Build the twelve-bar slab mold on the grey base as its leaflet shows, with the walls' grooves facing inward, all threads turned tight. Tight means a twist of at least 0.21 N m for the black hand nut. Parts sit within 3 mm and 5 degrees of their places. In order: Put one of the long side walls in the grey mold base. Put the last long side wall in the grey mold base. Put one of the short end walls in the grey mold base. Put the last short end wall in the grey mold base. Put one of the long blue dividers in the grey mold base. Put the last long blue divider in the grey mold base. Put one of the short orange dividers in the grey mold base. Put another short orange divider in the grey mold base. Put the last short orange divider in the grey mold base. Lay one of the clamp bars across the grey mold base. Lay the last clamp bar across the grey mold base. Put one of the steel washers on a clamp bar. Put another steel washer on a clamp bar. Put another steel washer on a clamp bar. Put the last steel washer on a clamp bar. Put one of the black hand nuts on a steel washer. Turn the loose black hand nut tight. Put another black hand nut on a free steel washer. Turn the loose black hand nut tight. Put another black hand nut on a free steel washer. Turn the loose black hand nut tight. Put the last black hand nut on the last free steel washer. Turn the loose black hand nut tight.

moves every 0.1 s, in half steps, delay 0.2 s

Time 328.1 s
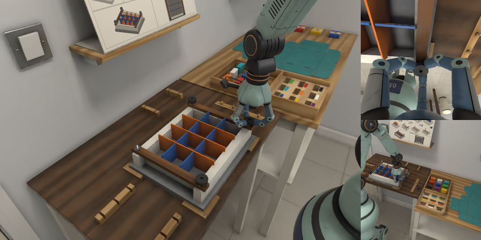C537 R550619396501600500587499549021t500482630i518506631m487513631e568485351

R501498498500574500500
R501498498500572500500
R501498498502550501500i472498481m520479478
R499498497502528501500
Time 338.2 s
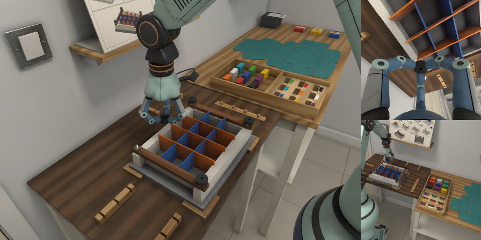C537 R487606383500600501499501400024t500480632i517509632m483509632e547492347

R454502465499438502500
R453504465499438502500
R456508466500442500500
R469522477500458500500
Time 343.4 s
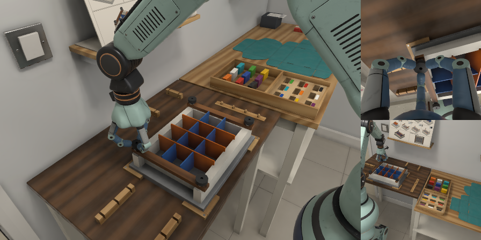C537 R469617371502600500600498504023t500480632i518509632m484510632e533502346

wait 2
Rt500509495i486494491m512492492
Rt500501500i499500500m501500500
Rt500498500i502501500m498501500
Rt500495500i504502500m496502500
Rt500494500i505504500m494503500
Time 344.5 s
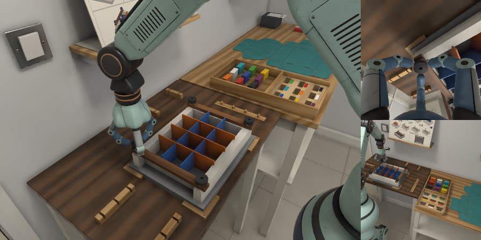C537 R470617371502600499599498484036t500473632i523512632m478513632e533502346

R500502500500430500500
R500502500498400499500
R500500500498390499500
R500500500499392502500
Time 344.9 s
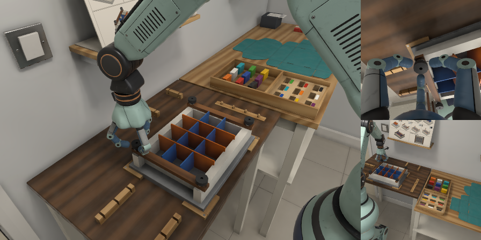C537 R470617371502600499598498519037t500473632i523513633m477513632e533502346

R500500500499390502500
R500500500497390501500
R500502500498388499500
R499502502500390500500
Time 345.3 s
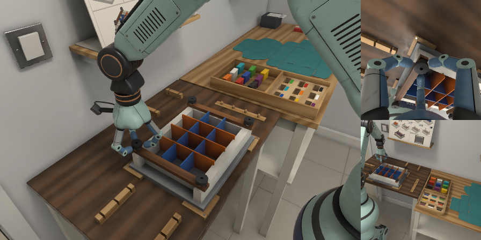C537 R470617371502600500552499585037t500473632i523513633m477513632e533502346

R500500500500390500500
R500500500498392499500
R500500500498390499500
R500502500497390501500
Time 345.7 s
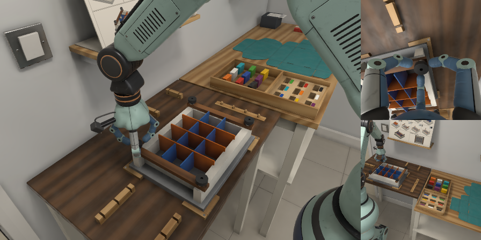C537 R470617371502600500471500596037t500473632i523513633m477513632e533502346

R500502500497390501500
R500500500500390500500
R500500500500392500500
R500500500500392500500
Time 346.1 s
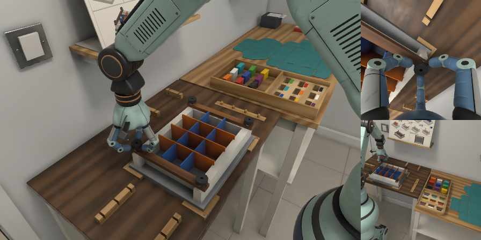C537 R470618371502600500409502542037t500473632i523513633m477513632e533502346

R500502500500390500500
R500500500500392500500
R500500500500390500500
R500500500500388500500
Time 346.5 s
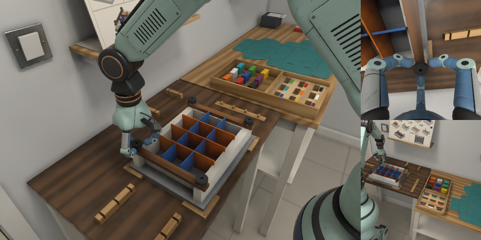C537 R470618371501600500408501462037t500473632i523513633m477513632e533501346

R500502500501390498500
R500502500501392498500
R500500500500392500500
R500500500500390500500
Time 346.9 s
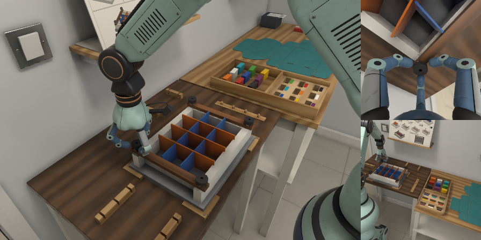C537 R470618371501600501467501406037t500473632i523513633m477513632e533501346

R500500500500392500500
R500502500500392500500
R500500500501392498500
R500500500501416498500
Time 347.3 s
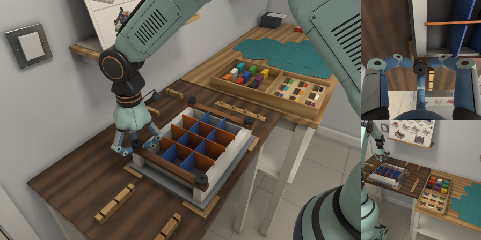C537 R469618371500600500548500412037t500473632i523513633m477513632e533501346

R500500500500460500500
hold
hold
R500500500500500500500t500505501i495498500m504498501
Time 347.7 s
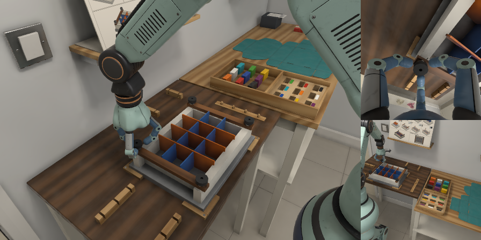C537 R470618371501600501584500445037t500473632i523513633m477513632e533501345

hold
hold
Rt500503500i495497500m505497500
Rt500503500i495497500m505497500
Rt500498500i498498500m505497500
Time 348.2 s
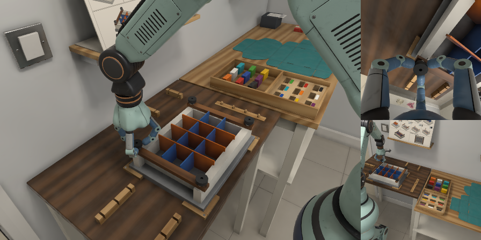C537 R470618371501600501584500445029t500478633i519511633m480511633e533501346

Rt500503497i495497496m505497496
Rt500511492i485491488m515492488
Rt500518487i477487479m522487479
Rt500518488i476486479m523487479
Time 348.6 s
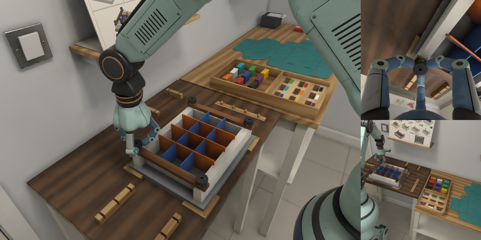C537 R470618371501600501584500445025t500478633i517510633m483510633e533501345

R500498500500508500500
R500498500500550500500i478486481m522486482
R500498500499594502500m521486482
R500498500499612502500
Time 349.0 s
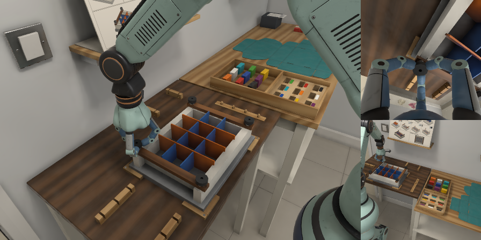C537 R470618371501600501579500439021t500480631i515510631m485510631e533502346

R500498500500616500500
R500498500500616500500
R500498500499616502500
R502498501499618502500
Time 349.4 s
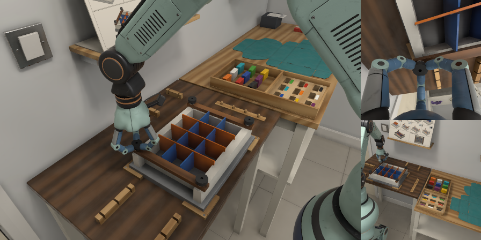C537 R469618370501600501508501400021t500480631i515509631m485510631e533502346

R502498501500620500500
R502498501500618500500
R503498499499616502500
R503498499499616502500
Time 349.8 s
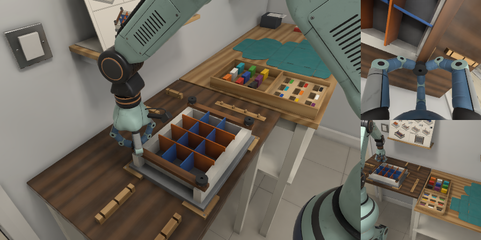C537 R469618371501600501427501432021t500480631i515510631m484510631e533502346

R503498499499618502500
R503498499500616500500
R503498499500618500500
R504498497501618503500
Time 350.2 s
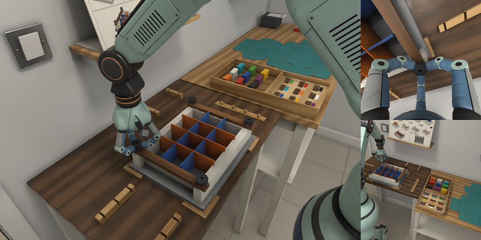C537 R469618371501600500401501513021t500480631i515510631m484510631e533502346

R504498497501618503500i480485481m521485481
R504498497499616502500
R502498496499616502500
R502498496500616500500
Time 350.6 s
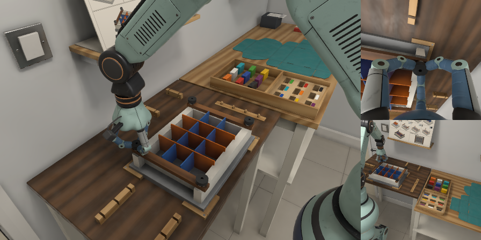C537 R469619371501600501449500586021t500480631i515510631m484510631e533502346

R502498496502616501500
R499498497502616501500
R499498497501618503500
R499498497501618503500
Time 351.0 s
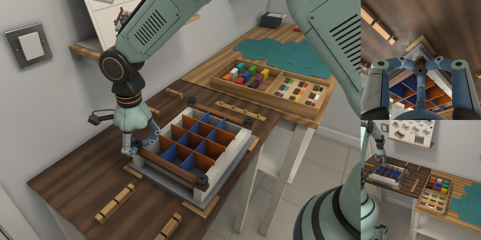C537 R470619371501600500533499594021t500480631i515510631m484510631e533502346

R499498497500616500500
R499498497500618500500
R498498499502610501500
R498498499502568501500
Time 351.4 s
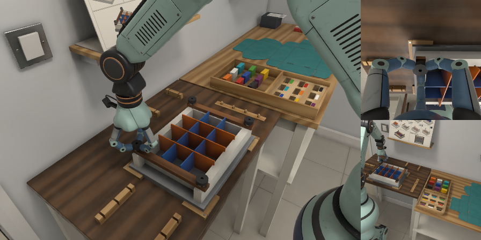C537 R470619371501600500594499533021t500480631i515510631m484509631e533502346

R498498499500524500500
hold
hold
Rt500509495i489491492m512491492
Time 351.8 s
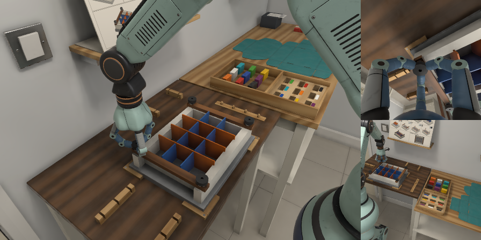C537 R470619371501600500600499492021t500480631i515510631m484509631e533502346

Rt500499500i499500500m501500500
Rt500498500i501501500m499501500
Rt500496500i503502500m497502500
Rt500494500i506503499m495503499
Ri507503500m494503500
Rt500498500i505502500
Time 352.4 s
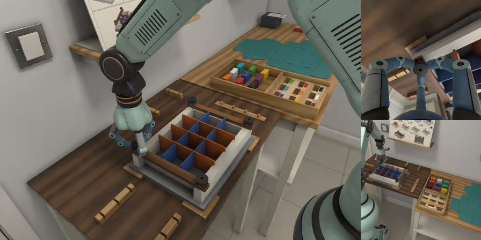C537 R470618371501600500600499492027t500477632i517511632m482511632e533502346

Rt500500501m498501501
hold
Ri500499500
R500500500500474500500
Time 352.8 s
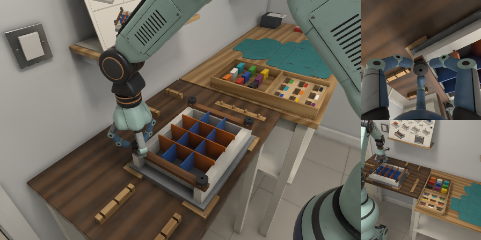C537 R470618371501600500600499492038t500473632i523514632m477514632e533502346

R500500500500426500500
R500500500500394500500
R500500500500386500500
R500500500501384498500
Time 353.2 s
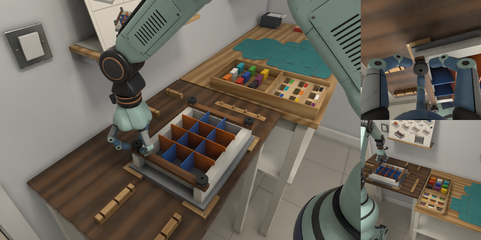C537 R470618371501600500596499529037t500473633i523513632m477514633e533502346

R500500500501384498500
R500500500498384499500
R500500500498382499500
R500500500501382498500
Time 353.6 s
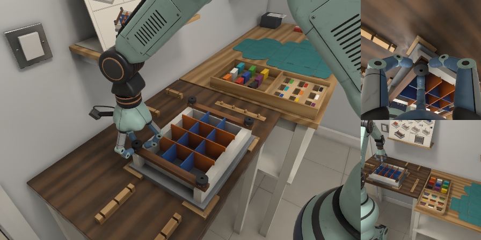C537 R470618370501600501539499592037t500473633i523513632m477514633e533502345

R500500500501382498500
R500500500500384500500
R500500500498382499500
R500500500499384497500
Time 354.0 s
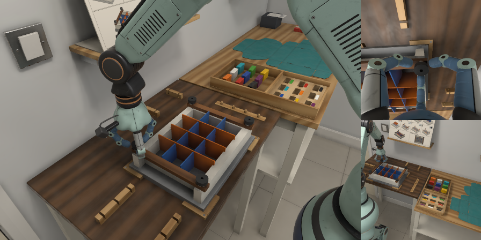C537 R470618370501600501452500588037t500473633i523513632m477514633e533502346

R500500500501384498500
R500500500500382500500
R500500500500384500500
R500500500501384498500
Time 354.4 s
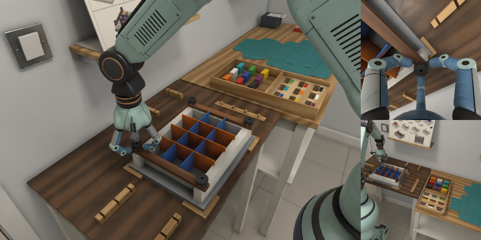C537 R470618370501600501402501518037t500473633i523513632m477514633e533502346

R500500500501384498500
R500500500501382498500
R500500500501382498500
R500500500499384497500
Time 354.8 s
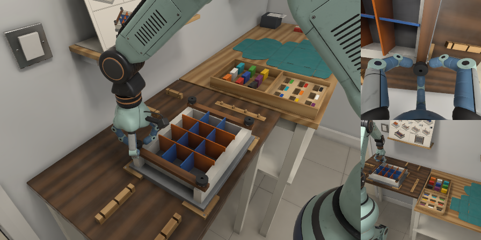C537 R470618371501600501424501435037t500473633i523513632m477514633e533501345

R500500500498386499500
R500500500500384500500
R500500500500382500500
R500500500501384498500
